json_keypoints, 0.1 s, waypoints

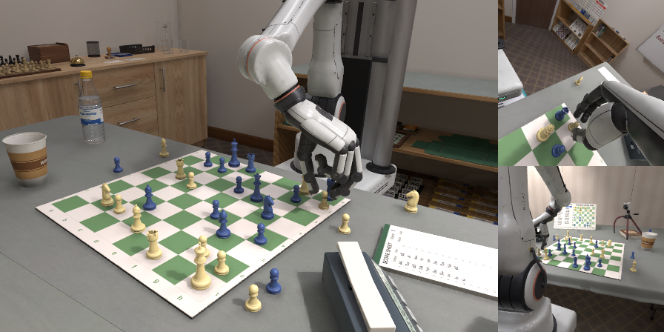R 403 212 54, -1 0 -100, -43 90 0, 22, tips 21 45 177, 34 88 178, 9 88 178, -14 57 94, -31 55 85. Base. Camera 1100 576 415, -71 -59 -38, -64 77 2
{"arm": {"points": [403.9, 212.1, 174.0, 411.9, 193.3, 53.9, 393.9, 231.0, 54.1], "thumb": [21.3, 45.0, 176.7], "index": [34.0, 88.2, 178.5], "middle": [8.7, 88.0, 177.8], "ring": [-13.7, 56.8, 93.6], "little": [-30.6, 55.3, 84.7]}, "base": [0.0, 0.0, 0.000]}

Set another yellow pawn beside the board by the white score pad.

{"arm": {"points": [403.2, 212.7, 166.7, 410.1, 196.8, 46.6, 394.8, 228.8, 46.8], "thumb": [21.3, 49.0, 176.7], "index": [34.0, 83.3, 178.5], "middle": [8.7, 84.1, 177.8], "ring": [-13.8, 56.8, 93.7], "little": [-30.1, 55.7, 84.4]}, "base": [0.6, 0.0, 0.000]}
